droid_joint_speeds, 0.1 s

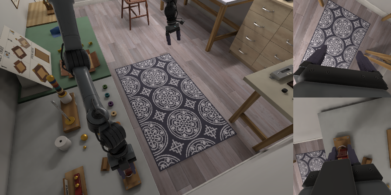R joints 10 31 45 56 -20 -59 28, 387 -778 78, 23 -35 -91, -84 -54 -1, 35. L joints 31 36 -48 85 -57 -34 -119, 515 183 75, 27 -25 -93, -66 -75 2, 94. Torso joints 623. Camera 491 -874 741, -11 58 -80, 99 17 -2

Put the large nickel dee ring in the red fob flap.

[0.11, 0.08, -0.15, -0.42, 0.14, 0.30, -0.08, 0.73, 0.00, 0.00, 0.00, 0.00, 0.00, 0.00, 0.00, 0.00, 0.000]
